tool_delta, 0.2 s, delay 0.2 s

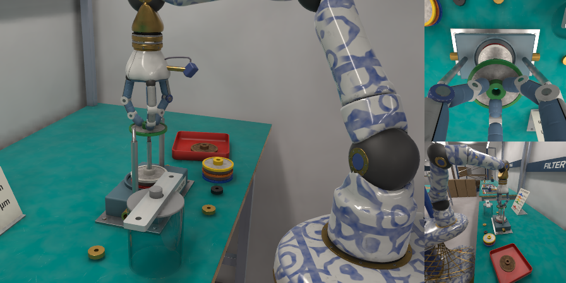R -120 284 826, 0 100 0, -69 0 -72, 21, tips 0 -17 146, 17 10 146, -16 10 146. Base. Camera 475, 2 36 93, 100 -5 0

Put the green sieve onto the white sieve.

R499499523500500500485t500507497i489495495m509494495 B500500500
